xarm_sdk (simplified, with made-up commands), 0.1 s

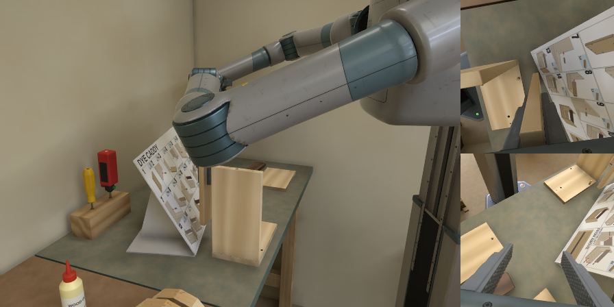R 489 -447 198, -28 50 -82, 88 48 0, 82. L 525 -48 191, 0 0 -100, 95 -30 0, 15. Base. Camera 395 825 538, 7 -95 -30, -100 -7 0
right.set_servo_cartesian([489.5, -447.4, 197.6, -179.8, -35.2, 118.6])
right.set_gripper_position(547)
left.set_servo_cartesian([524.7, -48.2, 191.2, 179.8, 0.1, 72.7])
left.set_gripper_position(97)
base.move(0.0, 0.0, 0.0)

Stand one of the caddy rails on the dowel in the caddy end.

right.set_servo_cartesian([489.5, -447.4, 197.6, -179.9, -35.2, 118.6])
left.set_servo_cartesian([525.2, -46.7, 187.1, 180.1, 0.1, 73.6])
left.set_gripper_position(0)
base.move(-0.1, -0.1, 0.0)
